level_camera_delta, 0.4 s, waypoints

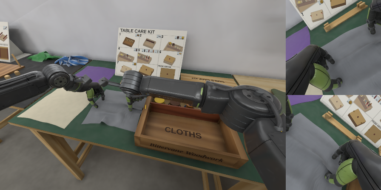R -51 398 424, -9 100 2, 13 -1 99, 25, tips 15 19 124, 15 75 125, 6 43 75, -10 40 66, -22 39 60. L -210 398 444, 19 98 -7, -29 -1 -96, 26, tips 15 -18 124, 15 -76 125, 6 -44 75, -10 -40 66, -22 -39 59. Base. Camera 416, 0 63 78, 100 0 0

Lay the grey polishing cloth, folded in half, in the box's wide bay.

R501503501500500500499t500499500i500500500m500501500r500500500l501500499 L500502500500500500501t500500500i500500500m500500500r500500500l500500499 B500500500
